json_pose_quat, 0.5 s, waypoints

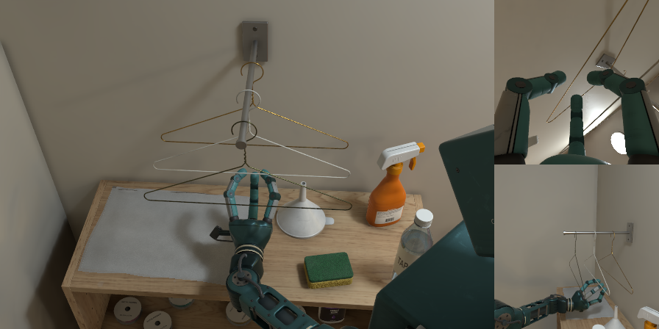R 233 610 171, 58 58 58, -41 -41 82, 34, tips 0 -25 153, 22 13 152, -22 13 152. Camera -306 -38 1038, 45 56 -70, 76 -64 -2
{"arm": {"position": [0.233, 0.610, 0.171], "rotation": [0.340, 0.176, 0.424, 0.821], "gripper": 0.034, "thumb": [0.000, -0.025, 0.153], "index": [0.022, 0.013, 0.152], "middle": [-0.022, 0.013, 0.152]}}

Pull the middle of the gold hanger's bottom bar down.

{"arm": {"position": [0.261, 0.643, 0.219], "gripper": 0.024, "thumb": [0.000, -0.019, 0.152], "index": [0.018, 0.011, 0.152], "middle": [-0.018, 0.010, 0.152]}}
